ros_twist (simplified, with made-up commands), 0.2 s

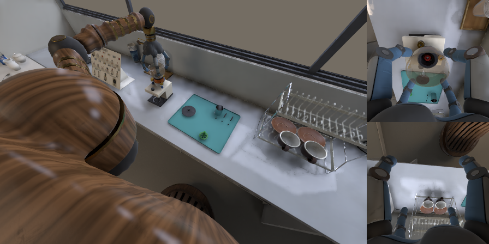R 365 -468 1303, 0 0 -100, 61 79 0, 195, tips 0 -110 179, 109 0 179, 0 109 179, -109 0 179. L 651 668 1153, 0 0 -100, 64 77 0, 114, tips 0 66 179, 66 0 179, -1 -67 179, -67 0 179. Base. Camera 93 42 1647, 47 33 -82, 57 -82 0

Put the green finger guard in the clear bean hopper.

right_twist: {linear: {x: 0.000, y: 0.000, z: 0.000}, angular: {x: 0.00, y: 0.00, z: 0.00}}
right_gripper: {position: 0.195}
right_thumb: {thumb_x: 0.000, thumb_y: 0.000, thumb_z: 0.000}
right_index: {index_x: 0.000, index_y: 0.000, index_z: 0.000}
right_middle: {middle_x: 0.000, middle_y: 0.000, middle_z: 0.000}
right_ring: {ring_x: 0.000, ring_y: 0.000, ring_z: 0.000}
left_twist: {linear: {x: 0.000, y: 0.000, z: 0.000}, angular: {x: 0.00, y: 0.00, z: 0.00}}
left_gripper: {position: 0.120}
left_thumb: {thumb_x: 0.000, thumb_y: 0.006, thumb_z: 0.000}
left_index: {index_x: 0.006, index_y: 0.000, index_z: 0.000}
left_middle: {middle_x: 0.000, middle_y: 0.000, middle_z: 0.000}
left_ring: {ring_x: 0.000, ring_y: 0.000, ring_z: 0.000}
cmd_vel: {linear: {x: 0.000, y: 0.000}, angular: {z: 0.00}}
